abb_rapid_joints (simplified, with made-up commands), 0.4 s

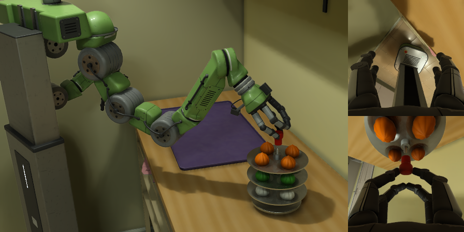R joints 65 27 29 91 133 131 42, 343 -743 1099, 30 -61 -73, 90 44 0, 22, tips 18 -19 146, 18 19 146, -18 7 142, -18 -7 142. L joints -1 -57 88 87 107 162 -144, 344 192 901, 0 0 -100, 31 -95 0, 126, tips 18 74 147, 18 -74 147, -18 -74 147, -18 74 147. Torso joints 676. Base. Camera -632 -1531 1663, 55 74 -38, 78 -62 -6
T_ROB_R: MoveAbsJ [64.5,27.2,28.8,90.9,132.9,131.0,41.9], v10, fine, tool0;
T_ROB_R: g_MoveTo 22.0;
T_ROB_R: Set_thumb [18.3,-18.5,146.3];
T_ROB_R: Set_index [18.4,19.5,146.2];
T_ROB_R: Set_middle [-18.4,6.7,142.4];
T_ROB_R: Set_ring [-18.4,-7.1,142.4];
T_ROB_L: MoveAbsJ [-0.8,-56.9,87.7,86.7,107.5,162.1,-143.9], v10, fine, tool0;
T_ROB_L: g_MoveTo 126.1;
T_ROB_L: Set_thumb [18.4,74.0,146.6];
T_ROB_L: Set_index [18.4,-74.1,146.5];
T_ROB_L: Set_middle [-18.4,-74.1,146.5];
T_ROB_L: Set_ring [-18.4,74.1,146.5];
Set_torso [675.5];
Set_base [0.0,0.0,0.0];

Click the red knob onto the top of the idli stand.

T_ROB_R: MoveAbsJ [64.5,26.8,29.1,91.3,132.6,131.3,41.7], v10, fine, tool0;
T_ROB_R: g_MoveTo 7.1;
T_ROB_R: Set_thumb [18.3,-7.6,142.3];
T_ROB_R: Set_index [18.4,3.7,140.4];
T_ROB_R: Set_middle [-18.4,5.7,141.9];
T_ROB_R: Set_ring [-18.4,-5.0,141.6];
